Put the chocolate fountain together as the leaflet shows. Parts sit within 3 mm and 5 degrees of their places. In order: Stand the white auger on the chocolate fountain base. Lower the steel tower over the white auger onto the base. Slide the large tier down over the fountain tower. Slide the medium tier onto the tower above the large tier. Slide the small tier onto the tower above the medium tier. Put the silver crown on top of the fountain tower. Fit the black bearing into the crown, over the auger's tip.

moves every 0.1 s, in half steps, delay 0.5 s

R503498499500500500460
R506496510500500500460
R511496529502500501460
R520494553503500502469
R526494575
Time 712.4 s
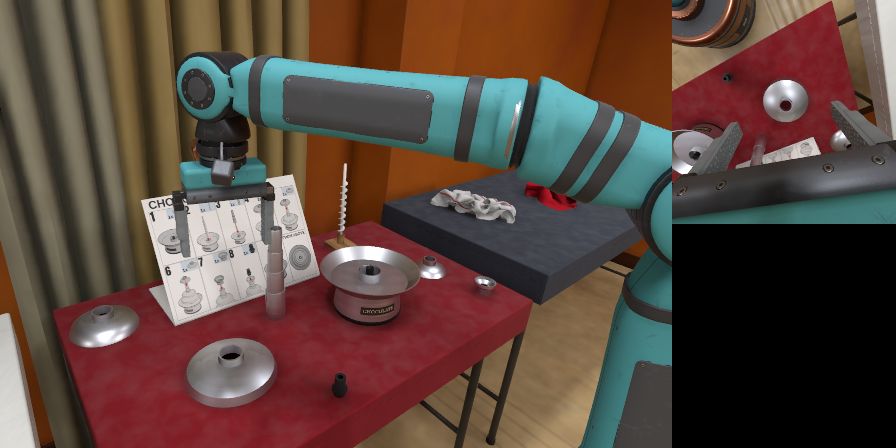C524 R462576397500600500410500456110

R532494597505502503500
R537494616507502504500
R541494630509502505500
R545492639510502503500
R546490644510502503500
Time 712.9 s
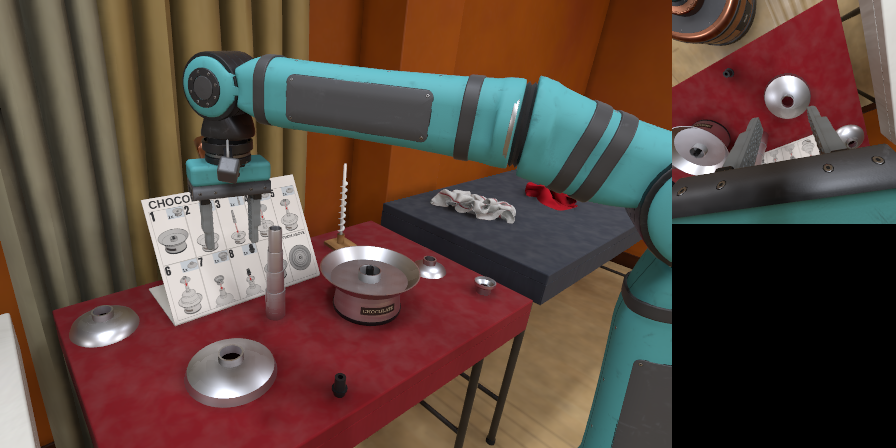C524 R463576402500600501410500456056

R547490647511502504500
R546490649513502505500
R547492647513502505500
R547492647513502505500
R547492647513504505500
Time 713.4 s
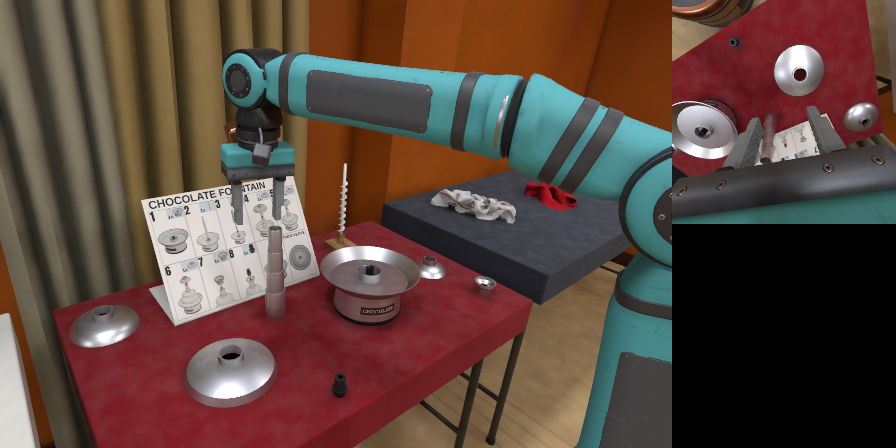C524 R470575425497600505410500457056

R546492649513504505500
R546492649513504505500
R546490649514502504500
R546492649516502505500
R547492647516502505500
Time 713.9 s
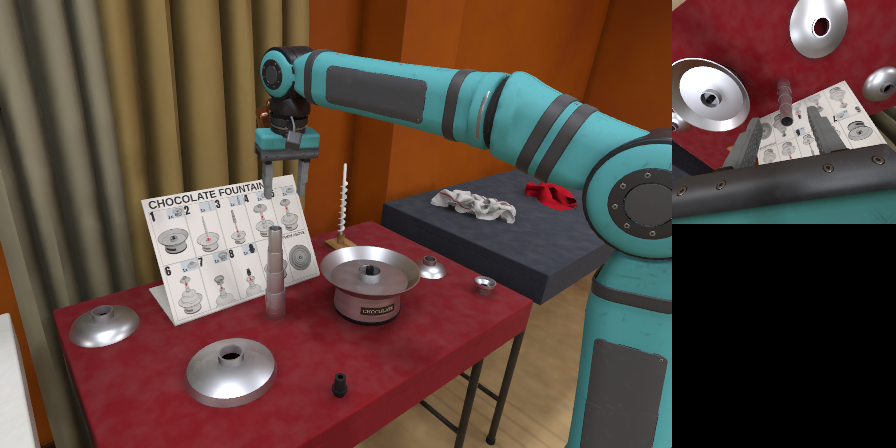C524 R478574454494599512409499458056

R546492649515502506500
R547492647513504505500
R544494648513504505500
R544494648513504505500
R544494648513502505500
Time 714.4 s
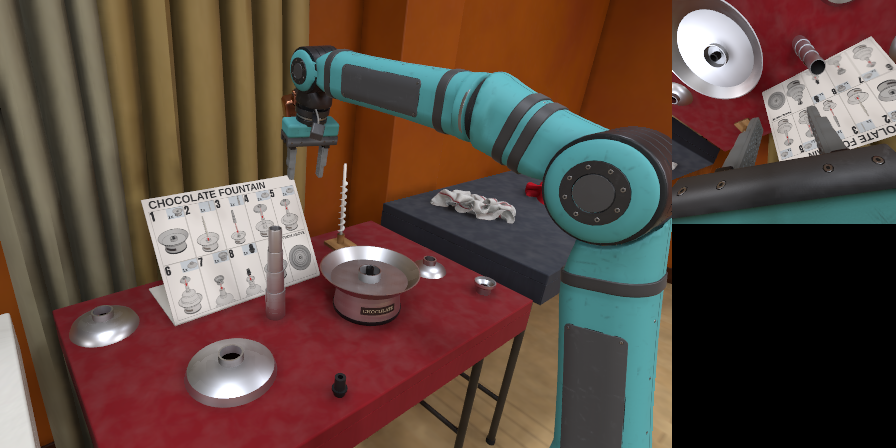C524 R487573484491597521408500460056

R547496647513502505500
R547496647514502504500
R545498646514502504500
R545500646514502504500
R544508643511502504500
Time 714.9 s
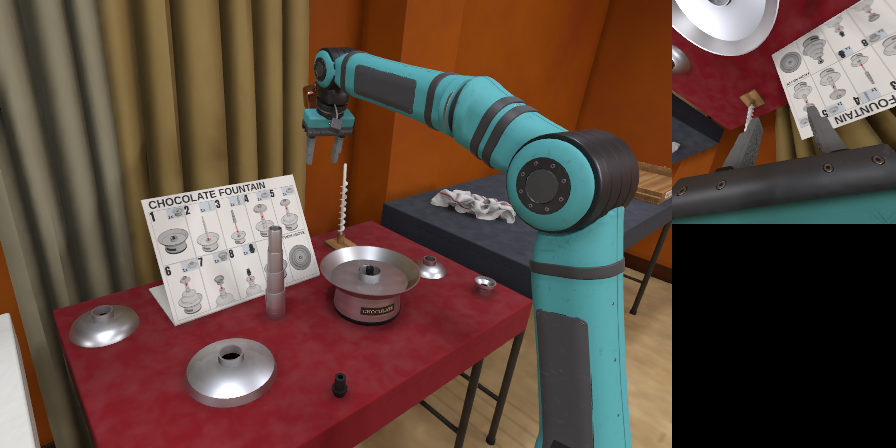C524 R495572513488595529407500462056

R545514642511502504500
R540524631510502503500
R536532618510502503500
R528542595508502502500
R521550572
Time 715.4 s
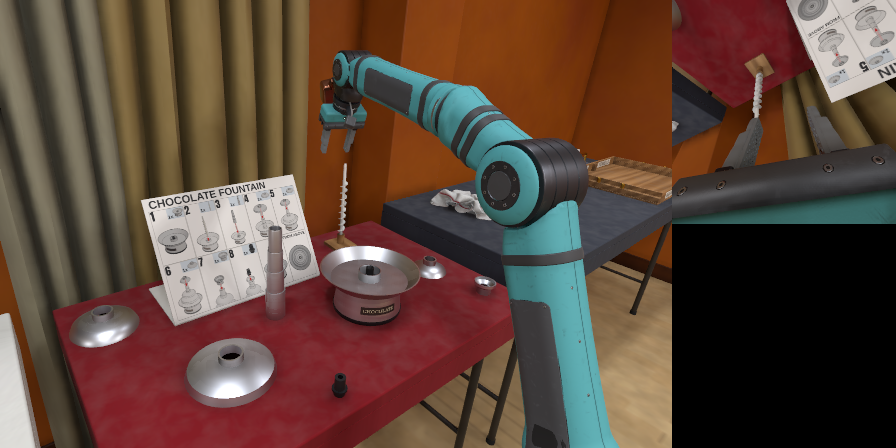C524 R504572543486592537407500463056

R511552545
R506550526503502502500
R500538512
R499520502
hold
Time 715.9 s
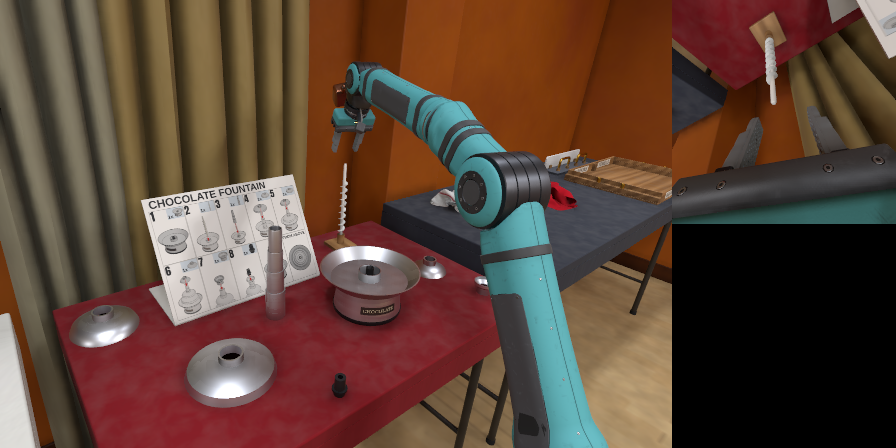C524 R511578567484589542407500464056

hold
hold
hold
hold
hold
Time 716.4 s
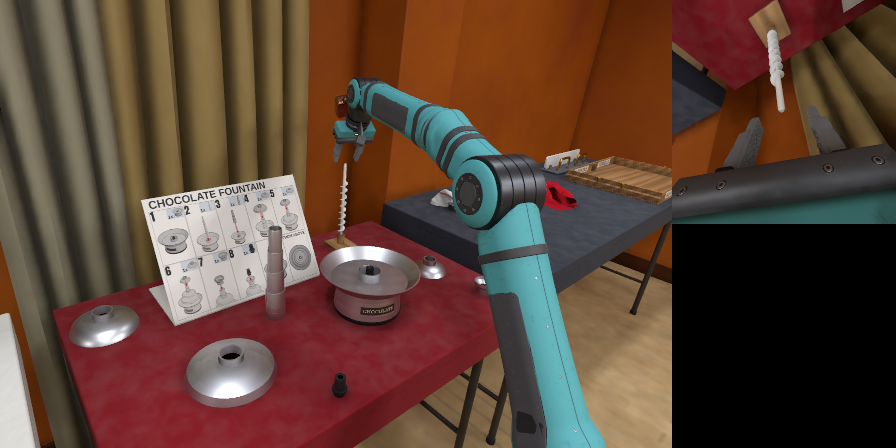C524 R512586572483589543406499465056

R500494496
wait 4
R499512502
R500528504
R497546510
R497554512
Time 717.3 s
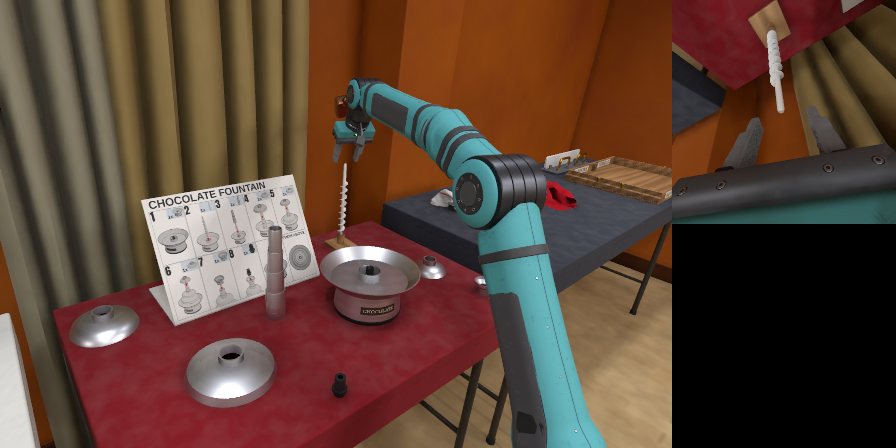C524 R512586572483588544406500465056

R498550511
R498540508
R500526504
hold
hold
hold
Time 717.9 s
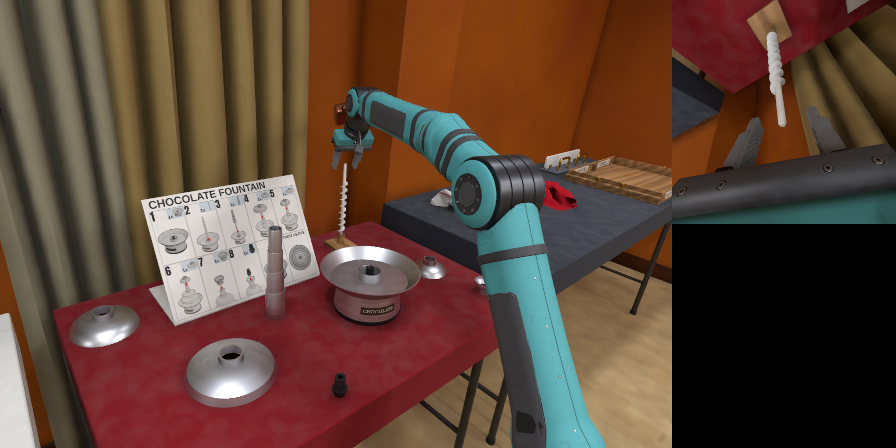C524 R511593573483589543406500465056

hold
R499496497501498498460
R499496497501498498460
R499496497500500500460
R499496497500500500467
hold
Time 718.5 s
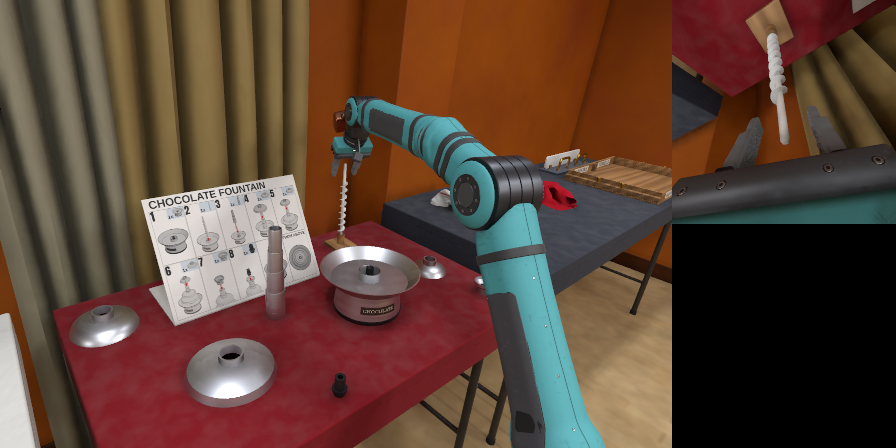C524 R511598574483588544406500465056

hold
hold
hold
R501482498
R501464498
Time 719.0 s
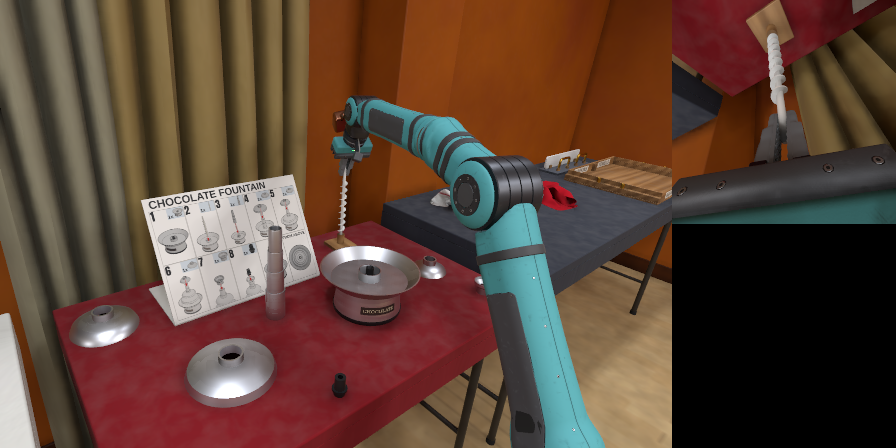C524 R511598574484589543406500465008

R501440498
R502422497
R499402497
R501388494
R503380474500498500500
R509382448
R515396414500496500500
R518412388
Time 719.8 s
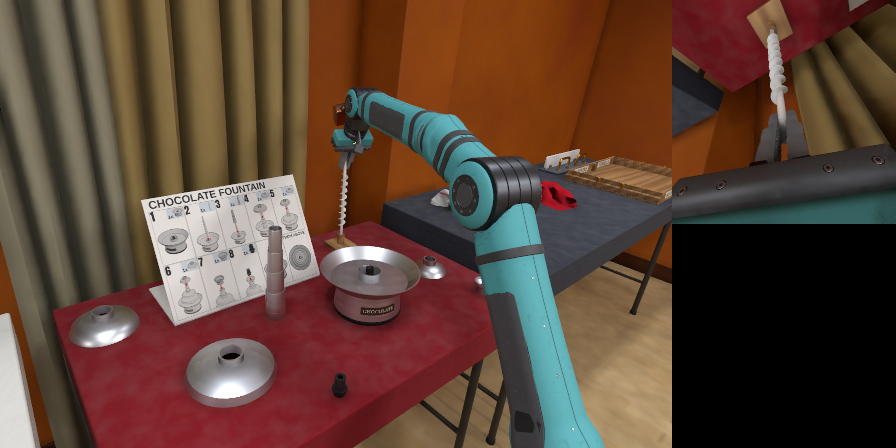C524 R511591574484589543406500465008

R523436372500496500500
R522450365500496500500
R525462360500496500500
R524470359500496500500
R525474357500494500500
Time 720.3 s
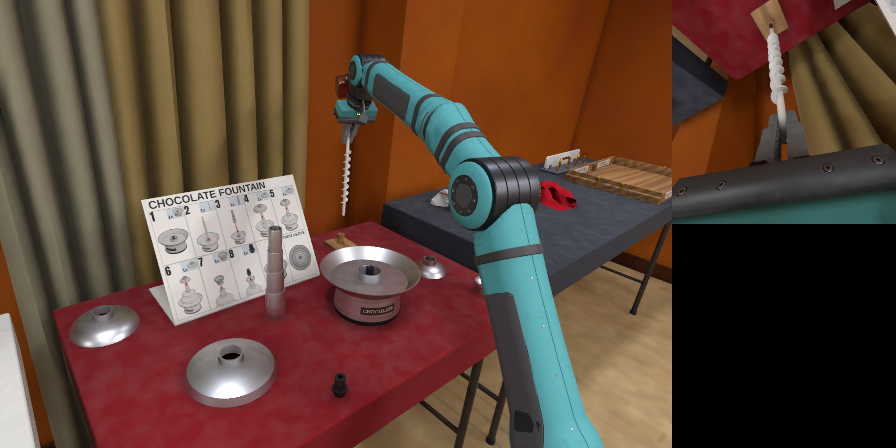C524 R512569569483589543407500464008

R525478357
R526482355498494499500
R526488355
R526494358498496499500
R525498364500496500500
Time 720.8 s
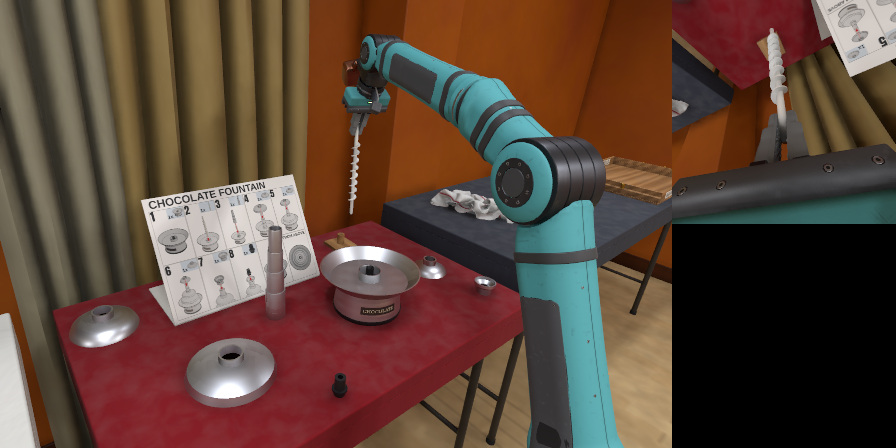C524 R517560543482588543408500461008

R522506374
R518510388
R517516403497498501500
R516518419
R512520440
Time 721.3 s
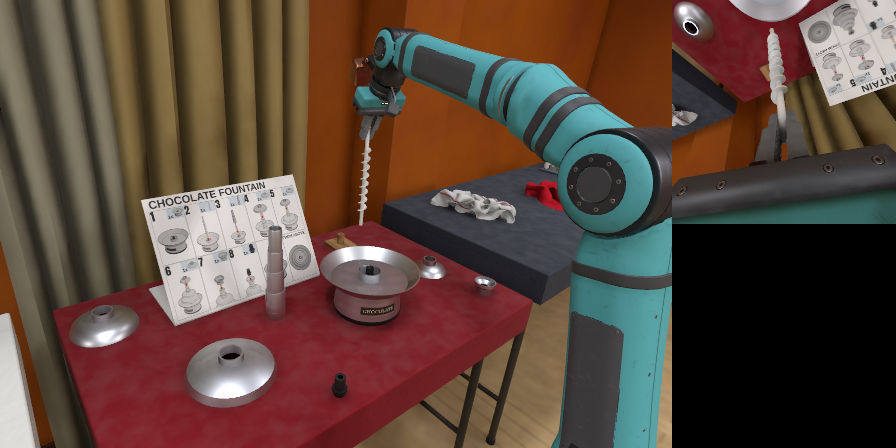C524 R522557515481589542409500458008

R509520457500498500500
R503514474
hold
R501502494
hold
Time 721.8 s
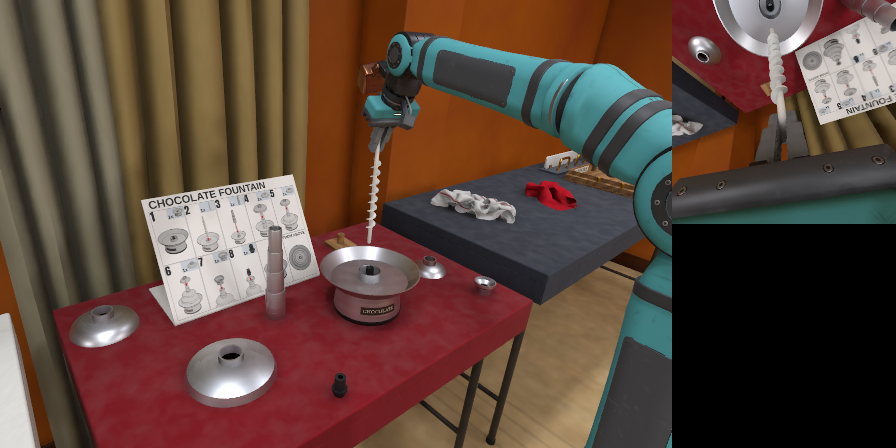C524 R526559494480589542410500457008

hold
hold
hold
R501510498
R501526498
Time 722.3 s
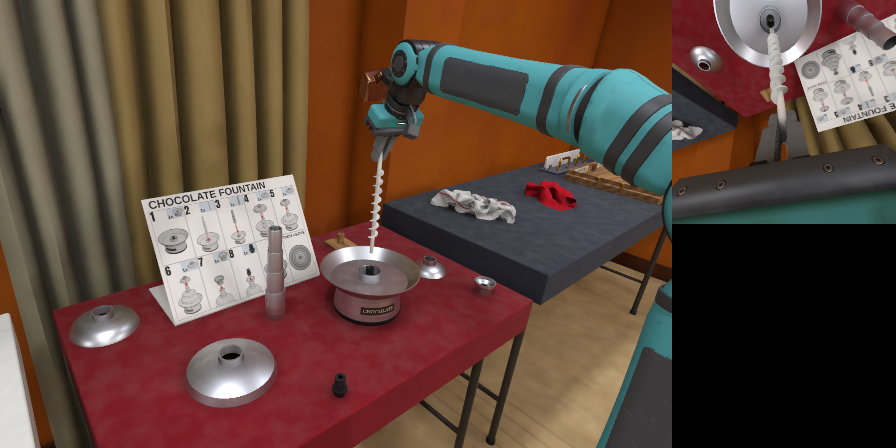C524 R526562488480589542410500456008

R501538498
R501544498
R501540498
R501536498
R501530498
R501528498
R501530498
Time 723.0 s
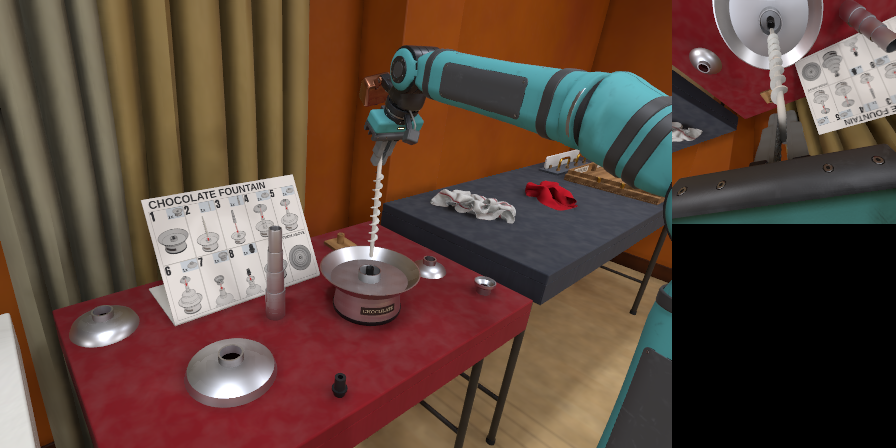C524 R526565488480589542410500456008

R501534498
R502534497
R502528497
hold
R501506498
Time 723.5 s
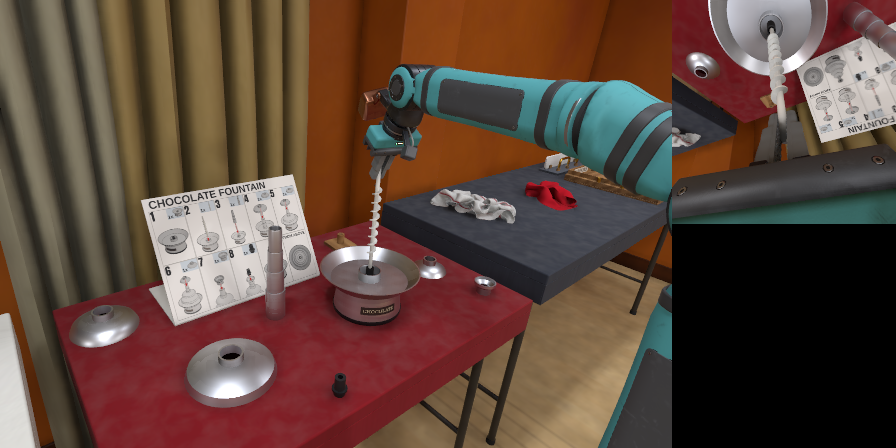C524 R526573488480589542410500456008

hold
hold
hold
R501500498500500500540
R501500498500500500540
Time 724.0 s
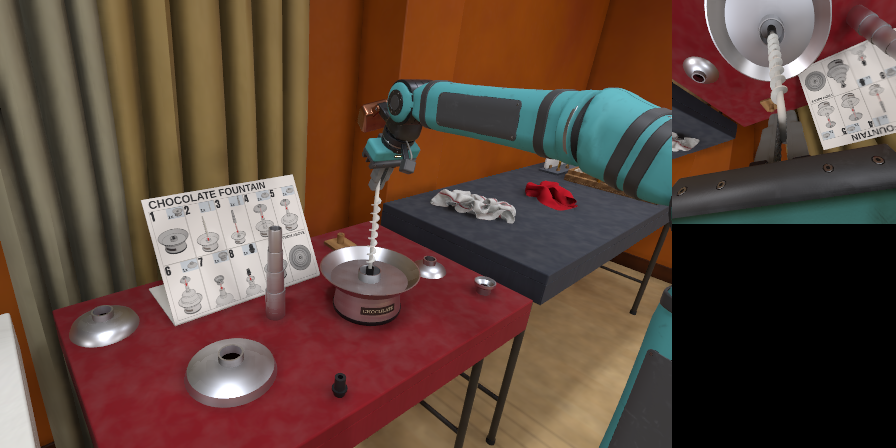C524 R527579488480589542410500456008

R501500498500500500540
R501498498500500500521
hold
hold
hold
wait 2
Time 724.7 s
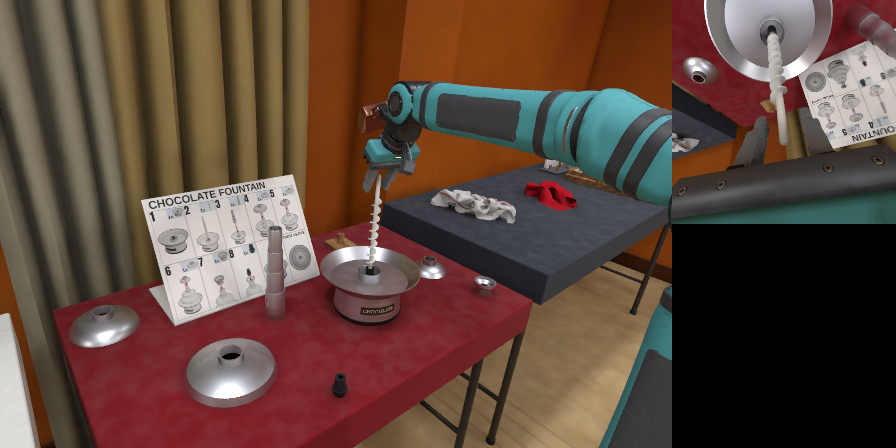C524 R527580488480589542410500456049

hold
R503482490
R507466483
R513444473
R514428464
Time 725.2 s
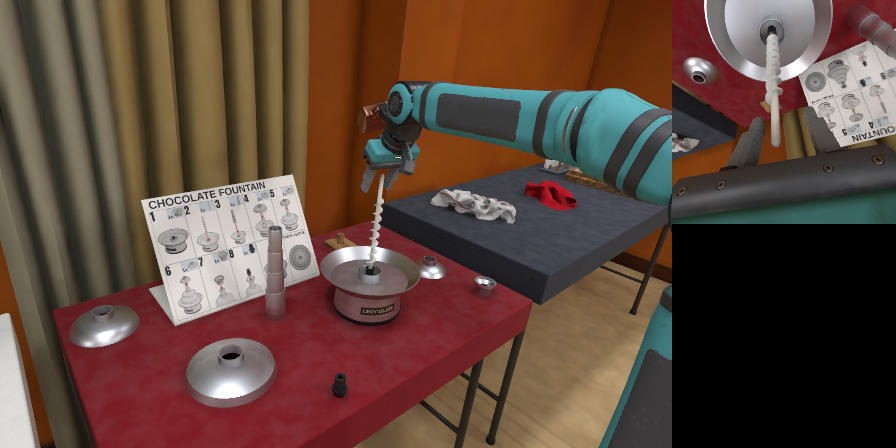C524 R527580488480589542410500456050

R501418459500496500500
R480416454498494499526
R441438459498488499500
R404468466498486499500
R377504473498484499500
R368528477498482499500
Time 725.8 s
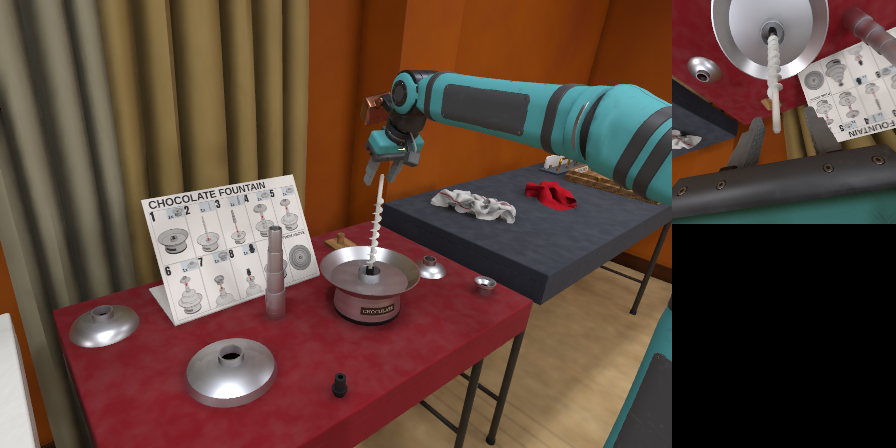C524 R528573485480589542410500456050

R370544478498482499500
R372552477497480501500
R375560476497480501500
R379566478497480501500
R386572481498482499500
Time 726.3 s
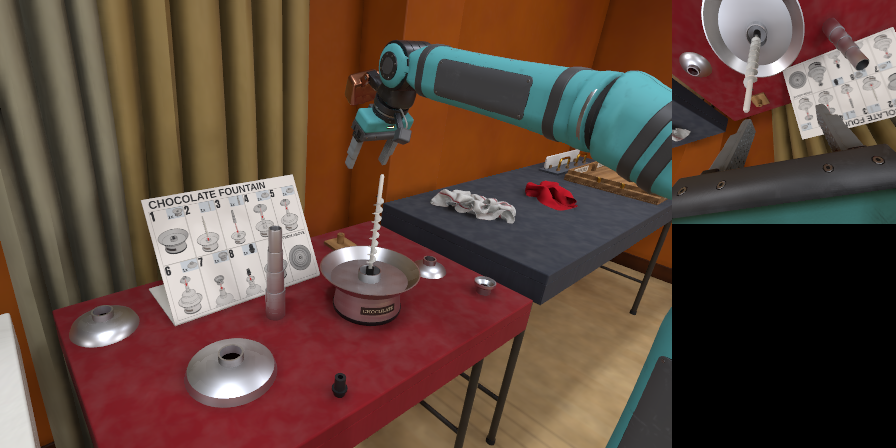C524 R516563478477589539414500450076

R397576482498484499500
R412578484498486499500
R428576489499488502500
R451572493499490502500
R467568497499492502500
